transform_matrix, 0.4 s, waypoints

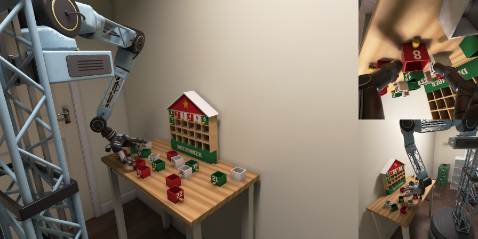R 481 183 59, 42 -43 -80, 88 40 25, 60, tips 0 -43 176, 30 125 157, 0 41 178, -30 124 157. Camera -294 -697 562, 78 57 -25, 57 -82 -7
matrix: -0.209 0.884 0.418 0.481 0.810 0.395 -0.432 0.183 -0.547 0.249 -0.799 0.059; gripper: 0.060; thumb: 0.000 -0.043 0.176; index: 0.030 0.125 0.157; middle: 0.000 0.041 0.178; ring: -0.030 0.124 0.157

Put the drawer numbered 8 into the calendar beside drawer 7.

matrix: -0.208 0.884 0.418 0.481 0.810 0.395 -0.433 0.183 -0.548 0.248 -0.799 0.036; ring: -0.030 0.124 0.158
